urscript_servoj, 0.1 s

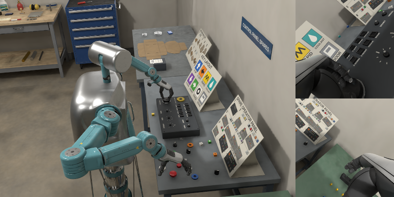R joints 75 116 -68 140 82 -55 31, 307 -419 319, 0 0 -100, 100 0 0, 96, tips 15 -12 123, 21 106 124, 4 106 125. L joints 52 90 -87 87 125 -18 -44, 378 547 94, 1 -1 -100, -98 20 -1, 24, tips 15 -24 125, 24 -64 125, 7 -62 124. Torso joints 415. Base. Camera 193 -1400 1304, 2 85 -53, 100 -6 -6
servoj([1.3158, 2.0304, -1.1834, 2.4356, 1.4313, -0.9591, 0.5338]) # right
rq_move(0) # right
set_thumb([0.015, -0.012, 0.123]) # right
set_index([0.021, 0.106, 0.124]) # right
set_middle([0.004, 0.106, 0.125]) # right
servoj([0.9007, 1.5771, -1.5165, 1.5260, 2.1824, -0.3096, -0.7594]) # left
rq_move(191) # left
set_thumb([0.015, -0.024, 0.125]) # left
set_index([0.024, -0.064, 0.125]) # left
set_middle([0.007, -0.062, 0.124]) # left
set_torso([0.415])
set_base([0.000, 0.000, 0.0000])

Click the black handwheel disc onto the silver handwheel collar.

servoj([1.3148, 2.0197, -1.1739, 2.4378, 1.4272, -0.9709, 0.5462]) # right
servoj([0.8914, 1.5540, -1.5277, 1.4970, 2.2249, -0.3045, -0.8064]) # left
rq_move(232) # left
set_thumb([0.016, -0.033, 0.123]) # left
set_index([0.023, -0.061, 0.125]) # left
